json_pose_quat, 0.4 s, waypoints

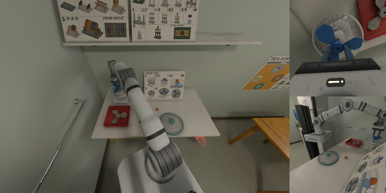R 788 56 174, 0 -1 -100, -73 68 -1, 40. Base. Head -24 46. Camera -3 117 789, 64 -28 -72, -41 -91 0
{"arm": {"position": [0.788, 0.056, 0.174], "rotation": [0.000, 0.400, -0.917, 0.003], "gripper": 0.040}, "base": [0.000, 0.000, 0.000], "head": [-0.419, 0.799]}

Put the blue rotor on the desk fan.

{"arm": {"position": [0.787, 0.055, 0.158], "rotation": [0.001, 0.400, -0.917, 0.003], "gripper": 0.030}, "base": [0.000, 0.000, 0.001], "head": [-0.418, 0.799]}
